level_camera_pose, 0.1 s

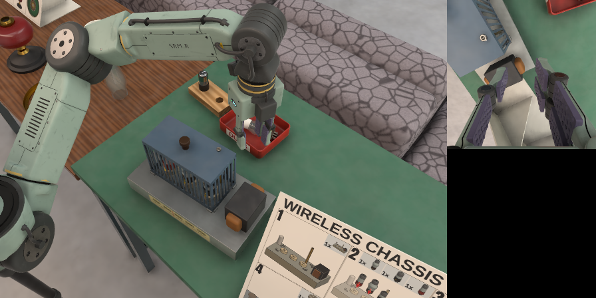R 49 594 462, 0 100 0, 89 0 45, 36. Base. Camera 833, -1 81 59, 100 2 0
R512648365500600500589500545036 B500500500

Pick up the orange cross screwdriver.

B528466500
